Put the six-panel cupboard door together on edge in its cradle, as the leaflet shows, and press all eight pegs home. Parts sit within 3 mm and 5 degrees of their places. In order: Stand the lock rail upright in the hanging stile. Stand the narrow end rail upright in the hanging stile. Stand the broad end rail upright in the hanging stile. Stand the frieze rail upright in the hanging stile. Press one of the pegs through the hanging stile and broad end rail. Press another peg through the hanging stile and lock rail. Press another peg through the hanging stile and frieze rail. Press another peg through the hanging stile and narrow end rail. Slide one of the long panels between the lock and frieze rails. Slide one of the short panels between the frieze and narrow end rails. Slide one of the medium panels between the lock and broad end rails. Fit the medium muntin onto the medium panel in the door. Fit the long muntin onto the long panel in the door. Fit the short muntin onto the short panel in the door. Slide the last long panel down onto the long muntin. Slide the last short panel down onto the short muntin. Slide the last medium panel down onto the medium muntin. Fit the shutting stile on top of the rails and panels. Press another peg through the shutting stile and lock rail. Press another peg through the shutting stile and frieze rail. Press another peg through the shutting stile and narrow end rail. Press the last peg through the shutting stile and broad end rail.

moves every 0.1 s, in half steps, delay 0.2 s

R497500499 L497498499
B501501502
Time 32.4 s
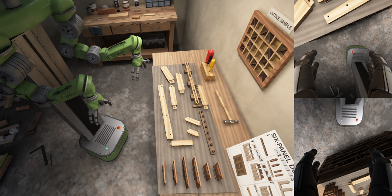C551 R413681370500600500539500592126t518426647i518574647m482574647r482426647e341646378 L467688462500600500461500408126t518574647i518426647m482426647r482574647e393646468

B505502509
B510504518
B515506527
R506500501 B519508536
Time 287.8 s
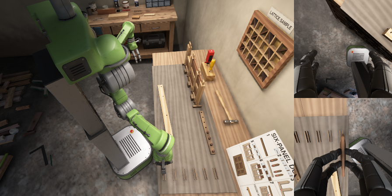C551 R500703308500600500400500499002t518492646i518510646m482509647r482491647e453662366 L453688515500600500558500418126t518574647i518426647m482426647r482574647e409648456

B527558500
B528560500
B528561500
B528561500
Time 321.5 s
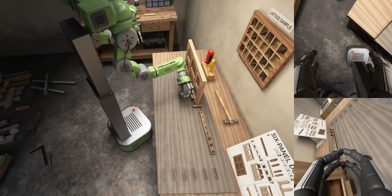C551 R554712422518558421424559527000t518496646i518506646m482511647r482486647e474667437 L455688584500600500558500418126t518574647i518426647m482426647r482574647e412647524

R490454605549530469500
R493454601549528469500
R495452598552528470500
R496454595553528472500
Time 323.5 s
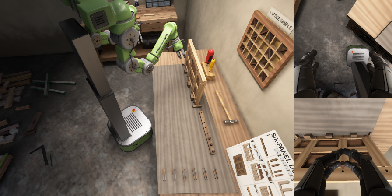C551 R553681495542591500499500600000t518496646i518506646m482511647r482486647e479665450 L455688584500600500558500418126t518574647i518426647m482426647r482574647e412647524

R521498496
R524498497
R522498498
R522500498
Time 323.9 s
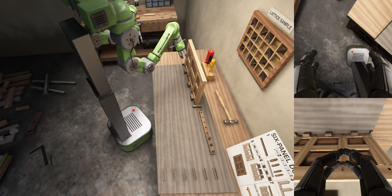C551 R557681494542591500499501600000t518496646i518506646m482511647r482486646e481665450 L455688584500600500558500418126t518574647i518426647m482426647r482574647e412647524

R524498497
R525498498
R526500500
R525498498
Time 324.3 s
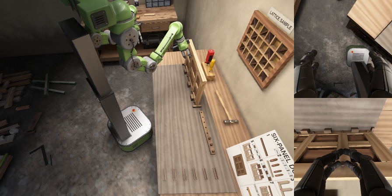C551 R563681494542591500499501600000t518496646i518506646m482511647r482486647e485664452 L455688584500600500558500418126t518574647i518426647m482426647r482574647e412647524

R522498498
R518500498
R511500498m500479490
R506500499
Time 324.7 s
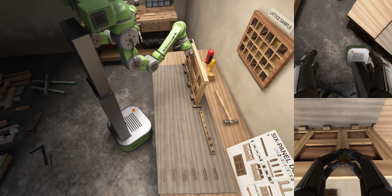C551 R568681495542591500500501600000t518496646i518506646m482511647r482486646e488662453 L455688584500600500558500418126t518574647i518426647m482426647r482574647e412647524

R499500498
R491502496
R485502498
R482500497t500512494i500483491m500480490r500520491
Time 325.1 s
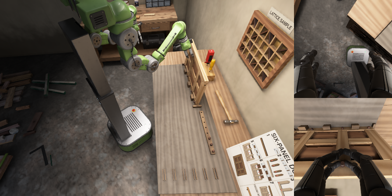C551 R567681495542591500500500600000t518496646i518506646m482511647r482486646e489662453 L455688584500600500558500418126t518574647i518426647m482426647r482574647e412647525

R486500497t500505496i500490494m500487493r500514494
Rt500494499i500503499m500499498r500503498
Rt500487501i500511501m500506500r500497500
Rt500488501m500506500r500496500
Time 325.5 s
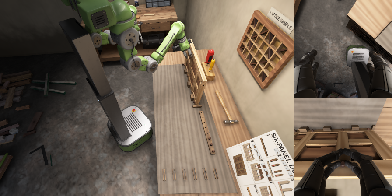C551 R565681494542591500499500600000t518496646i518507646m482511647r482486646e487663453 L455689584500600500558500418126t518574647i518426647m482426647r482574647e412647524

Rm500506500r500496500
Rm500503500
Ri500502500r500499500
hold
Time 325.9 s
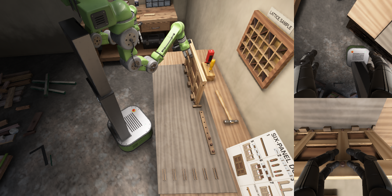C551 R565681494542591500499501600018t518482646i518517647m482518646r482482646e487663453 L455688584500600500558500418126t518574647i518426647m482426647r482574647e412647524

hold
R489496497
R482492495
R477478479
R480462456500496500500
R492450427499486498500
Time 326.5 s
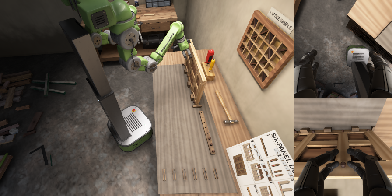C551 R563680494542591500499500600020t518482646i518518647m482518646r482482646e485663452 L455688584500600500558500418126t518574647i518426647m482426647r482574647e412647524

R506440404497474495500
R516440391495462492500
R525446385491454489500
R527456381488454489500
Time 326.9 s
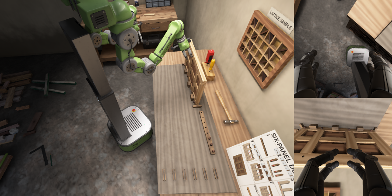C551 R561670480544590504489501599020t518482646i518518647m482518646r482482646e483662445 L455689584500600500558500418126t518574647i518426647m482426647r482574647e412647524

R526466380487456487500
R525476378482456486500
R522486377477460486500
R522498377475464487500
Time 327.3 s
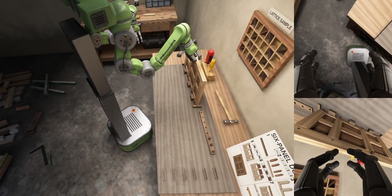C551 R566661458548587513460509591020t518482646i518518647m482518646r482482646e483660435 L455688584500600500558500418126t518574647i518426647m482426647r482574647e412647524

R522512377471466488500
R519524380465468489500
R515534382461470491500
R514542387456472494500
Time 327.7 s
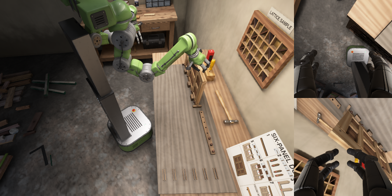C551 R573660428553584514434530569020t518482646i518518647m482518646r482482646e484659426 L455688584500600500558500418126t518574647i518426647m482426647r482574647e412647525

R514552390450474496500
R511560394448478500500
R510566399444478502500
R509572402439480505500
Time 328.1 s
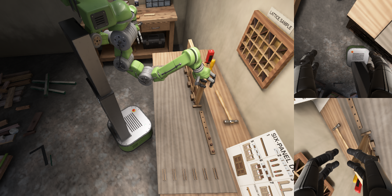C551 R577669402555584499423551539020t518482646i518518647m482518646r482482646e483661422 L455688584500600500558500418126t518574647i518426647m482426647r482574647e412647525

R508576408437482509500
R506578416435484513500
R504580420434484515500
R505580426433486518500
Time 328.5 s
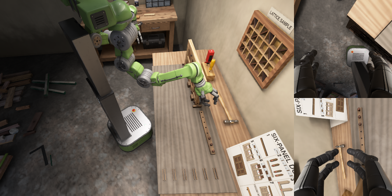C551 R579685379553580473417556503020t518482646i518518647m482518646r482482646e480666421 L455688584500600500558500418126t518574647i518426647m482426647r482574647e412647525

R505576433433488521500
R502576440434490523500
R503576444437492523500
R505574452446492522500
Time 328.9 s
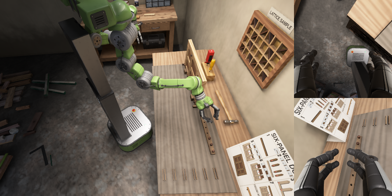C551 R580702361547567442412536470020t518482646i518518647m482518646r482482646e479671423 L455688584500600500558500418126t518574647i518426647m482426647r482574647e412647525

R505572459455494519500
R502558470471496511500
R502540485486496504500
R501518494494498501500
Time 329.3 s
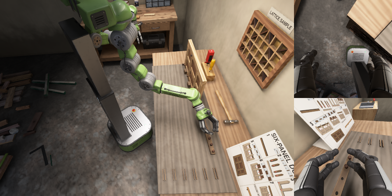C551 R581718348540547421410505457020t518482646i518518647m482518646r482482646e484673421 L455688584500600500558500418126t518574647i518426647m482426647r482574647e412647524

R498504501
hold
hold
hold
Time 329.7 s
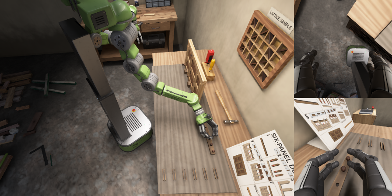C551 R581724345540543419410500456020t518482646i518518647m482518646r482482646e487673420 L455688584500600500558500418126t518574647i518426647m482426647r482574647e412647524

hold
R499512498
R497526499499500498500
R497528499
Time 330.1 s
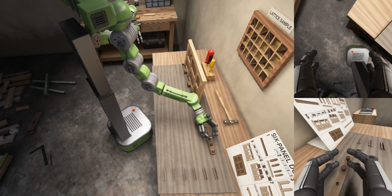C551 R581724346540543419410500456020t518482646i518518647m482518646r482482646e487673420 L455688584500600500558500418126t518574647i518426647m482426647r482574647e412647524

R498522501
R498510501
R498502501
hold
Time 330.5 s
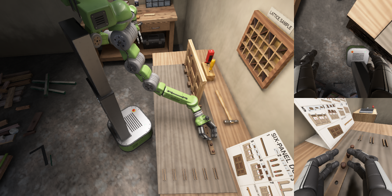C551 R581730346540542419410500456020t518482646i518518647m482518646r482482646e489672420 L455688584500600500558500418126t518574647i518426647m482426647r482574647e412647524

Rt500502500i500497500m500498500r500502500
Rt500504500i500495500m500496500r500504500
Rt500504500i500495500
Rt500504500i500495500m500496500r500504500
Rt500504500i500495500m500496500r500504500
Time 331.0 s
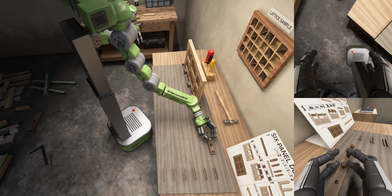C551 R581730346540542419410500456016t518484646i518516647m482517646r482483646e489672419 L455688584500600500558500418126t518574647i518426647m482426647r482574647e412647524

Rt500504500i500495500m500496500r500504500
Rt500504500i500495500m500501500r500499500
Rt500504501i500495500m500501500
Rt500504501i500495500
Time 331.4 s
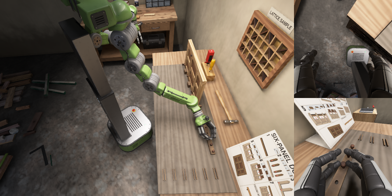C551 R581730346540542419410500456004t518490646i518509647m482514647r482486647e489672419 L455688584500600500558500418126t518574647i518426647m482426647r482574647e412647524

Rt500505500
Rt500504498i500493497m500492498r500508498
Rt500509495i500486493m500484494r500515495
Rt500513493i500479489m500478491r500522491
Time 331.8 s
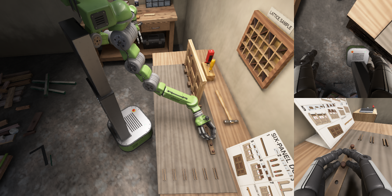C551 R581730346540542419410500456000t518493647i518507648m482515647r482485647e489672419 L455688584500600500558500418126t518574647i518426647m482426647r482574647e412647524

Rt500514493i500479489m500478491r500522491
Rm500479490
Rm500479490
Rr500521490
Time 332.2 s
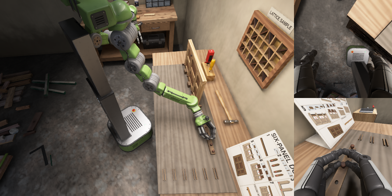C551 R581730346540542419410500456000t518494646i518505647m482512647r482487647e489672419 L455688584500600500558500418126t518574647i518426647m482426647r482574647e412647524

hold
R497492499
R496484500
R494470506507504496500
R491460515514510491500
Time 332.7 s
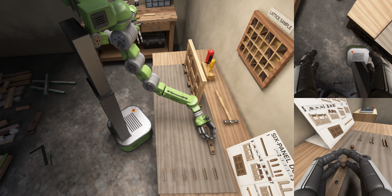C551 R581730346540542419410500456000t518494646i518505647m482512647r482487647e489672420 L455688584500600500558500418126t518574647i518426647m482426647r482574647e412647524

R481454533525518487500
R468452551536528482500
R461452569543536475500
R458452583545540474500
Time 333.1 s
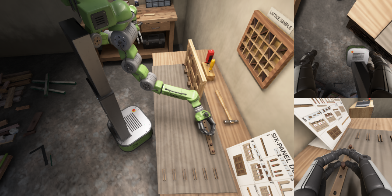C551 R578721351536551422407513466000t518494646i518505647m482512647r482487647e485673422 L455688584500600500558500418126t518574647i518426647m482426647r482574647e412647524

R454452593545542474500
R453452598544546472500
R455454601544546472500
R459452604544546472500
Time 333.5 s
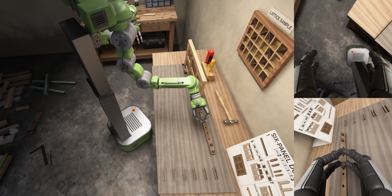C551 R569711370527569433407538502000t518494646i518505647m482512647r482487647e477673426 L455688584500600500558500418126t518574647i518426647m482426647r482574647e412647524

R462452604542548473500
R464454605542548473500
R468454607542546473500
R472454610543546475500
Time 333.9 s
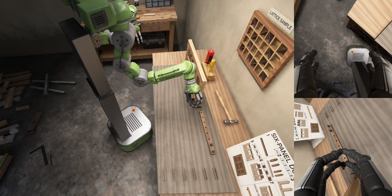C551 R560701394523583449426549546000t518494646i518505647m482512647r482487647e472671429 L455688584500600500558500418126t518574647i518426647m482426647r482574647e412647524

R476456609545544474500
R480456607547544473500
R483458605548544475500
R487460600549542476500
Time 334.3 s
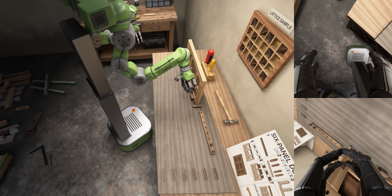C551 R555691419528591469456541580000t518494646i518505647m482512647r482487647e469669431 L455688584500600500558500418126t518574647i518426647m482426647r482574647e412647524

R494466591548538479500
R498472579543534482500
R501480558535526488500
R501490535524516492500
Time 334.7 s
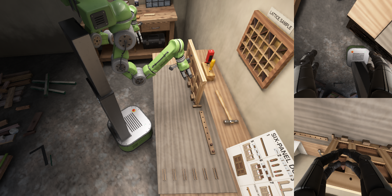C551 R553683441539592491488514598000t518494646i518505647m482512647r482487647e468670432 L455688584500600500558500418126t518574647i518426647m482426647r482574647e412647524

R502494515512508497500
hold
R499500498
hold
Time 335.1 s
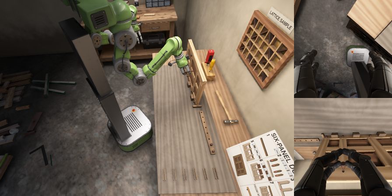C551 R553681448543590500499500600000t518494646i518505647m482512647r482487647e468672433 L455688584500600500558500418126t518574647i518426647m482426647r482574647e412647524

hold
hold
R506498499
R515498498
R521500499
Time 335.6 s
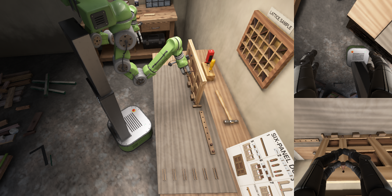C551 R553681448542591500499500600000t518494646i518505647m482512647r482487647e469672433 L455688584500600500558500418126t518574647i518426647m482426647r482574647e412647524

R522500498
R522498498
R521500499
R521500499
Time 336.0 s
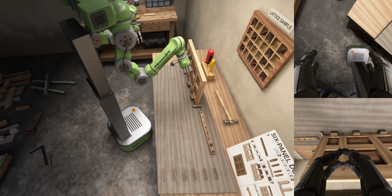C551 R558681448542591501499500600000t518494646i518505647m482512647r482487647e473672433 L455688584500600500558500418126t518574647i518426647m482426647r482574647e412647524

R523498500
R525498498
R525498498
R521500499
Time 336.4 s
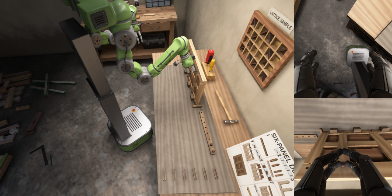C551 R563681448542591500499500600000t518494646i518505647m482512647r482487647e477671434 L455688584500600500558500418126t518574647i518426647m482426647r482574647e412647524

R516500499
R509500499
hold
R496498498
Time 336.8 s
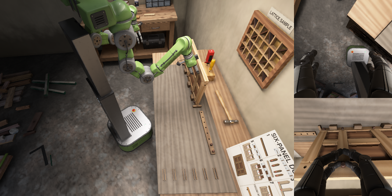C551 R568681448542591500499500600000t518494646i518505647m482512646r482488646e481670435 L455688584500600500558500418126t518574647i518426647m482426647r482574647e412647524

R487500499
R483500499
R480500498t500513493
Rt500507496i500488493m500485494r500514494
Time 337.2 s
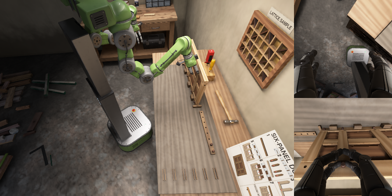C551 R567681448543591500499500600000t518494646i518505647m482512646r482488646e480671435 L455688584500600500558500418126t518574647i518426647m482426647r482574647e412647525

Rt500496499i500502498m500497498r500503498
Rt500489500i500512500m500505500r500495500
R499498498t500489501i500513501m500506500r500495500
Rt500492501m500505500r500495500
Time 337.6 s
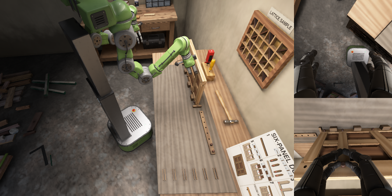C551 R565681448543590501499500600000t518493646i518505646m482513647r482487647e478671434 L455688584500600500558500418126t518574647i518426647m482426647r482574647e412647524

Rr500497500
Rm500501500r500499500
hold
Rm500499500
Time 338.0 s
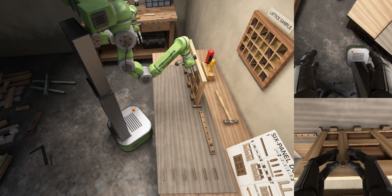C551 R565681448542591501499500600019t518482647i518518647m482519647r482481646e478671434 L455688584500600500558500418126t518574647i518426647m482426647r482574647e412647524

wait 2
R489498497
R480498494497500499500
R475500478492494503500
R473504458485488507500m500501500
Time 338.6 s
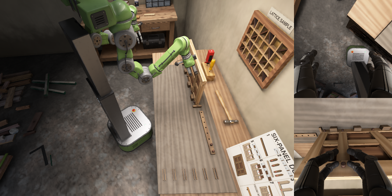C551 R565681448542591500499500600020t518482647i518518647m482518647r482481646e478671434 L455688584500600500558500418126t518574647i518426647m482426647r482574647e412647524

R481516432471478514500
R492526415460470518500
R502532405454464521500
R506534397454460524500
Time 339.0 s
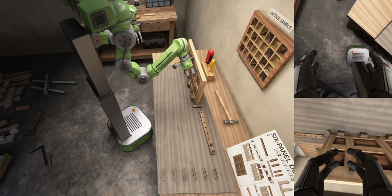C551 R559683439538592493489512599020t518482647i518518647m482518647r482481646e474670433 L455688584500600500558500418126t518574647i518426647m482426647r482574647e412647524

R507536391453458527500
R510538388453458527500
R514540387456458528500
R519540387458458527500
